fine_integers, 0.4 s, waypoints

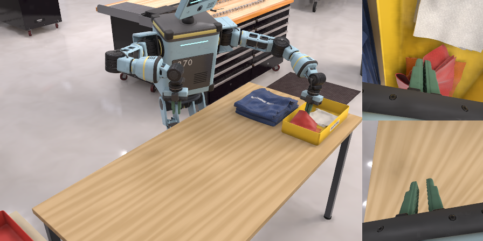R 451 -261 246, -1 0 -100, 52 86 -1, 16. L 513 524 71, 1 -16 -99, 93 36 -4, 2. Base. Camera 1933 -871 1138, -79 34 -51, 41 91 -2
45105,-26100,24614,-8373,-30174,72,1600,51348,52397,7059,17133,25046,-1869,250,0,0,0

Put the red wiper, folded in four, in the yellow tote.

45154,-26125,24572,-8372,-30170,73,1600,51199,52051,6707,19269,24954,-3105,41,1,-14,0
